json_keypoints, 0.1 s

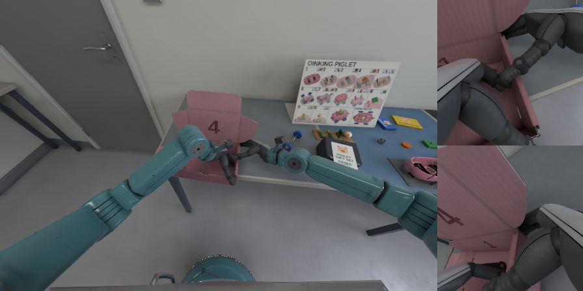R 531 -69 830, -3 97 -22, 92 -6 -38, 86, tips 15 -4 124, 21 97 125, 4 97 125. L 450 -54 806, -42 -48 -77, -90 12 42, 96, tips 16 13 123, 20 -99 126, 4 -105 125. Base. Camera 175 -1 1284, 65 -1 -76, -2 -100 0
{"right": {"points": [534.8, -186.0, 856.8, 482.1, -66.1, 850.1, 579.6, -72.1, 809.8], "thumb": [15.4, -3.5, 124.4], "index": [21.1, 96.9, 125.2], "middle": [4.0, 97.3, 125.1]}, "left": {"points": [500.9, 2.9, 898.9, 398.0, -47.5, 830.9, 502.3, -61.0, 782.0], "thumb": [15.6, 12.6, 122.7], "index": [20.0, -99.2, 125.8], "middle": [4.3, -105.0, 125.4]}, "base": [0.0, 0.0, 0.000]}

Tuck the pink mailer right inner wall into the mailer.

{"right": {"points": [535.3, -186.2, 856.2, 482.8, -66.4, 849.6, 579.9, -72.3, 809.3], "thumb": [15.2, -2.7, 124.0], "index": [21.0, 97.1, 124.9], "middle": [3.9, 96.9, 125.2]}, "left": {"points": [500.5, 1.1, 888.8, 394.9, -48.1, 824.1, 497.1, -61.9, 771.4], "thumb": [15.5, 12.5, 122.7], "index": [25.7, -96.9, 126.8], "middle": [-3.3, -110.7, 124.5]}, "base": [0.0, -0.2, 0.000]}
